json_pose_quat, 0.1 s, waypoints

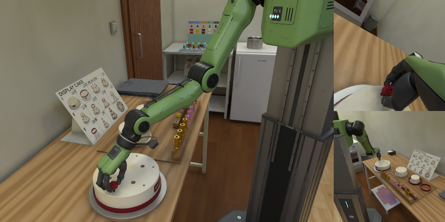R 645 -180 112, 5 -15 -99, 99 16 2, 20, tips 15 28 124, 24 63 125, 6 63 125, -10 43 56. Base. Camera 856 431 676, -52 -73 -44, -81 59 -3
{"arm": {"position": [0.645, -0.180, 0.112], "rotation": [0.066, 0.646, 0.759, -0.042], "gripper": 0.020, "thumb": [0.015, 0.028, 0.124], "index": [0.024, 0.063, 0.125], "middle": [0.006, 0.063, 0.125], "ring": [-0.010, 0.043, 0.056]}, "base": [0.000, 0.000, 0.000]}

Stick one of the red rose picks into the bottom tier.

{"arm": {"position": [0.645, -0.180, 0.105], "rotation": [0.068, 0.642, 0.762, -0.047], "gripper": 0.006, "thumb": [0.016, 0.043, 0.120], "index": [0.022, 0.054, 0.123], "middle": [0.006, 0.057, 0.123]}}
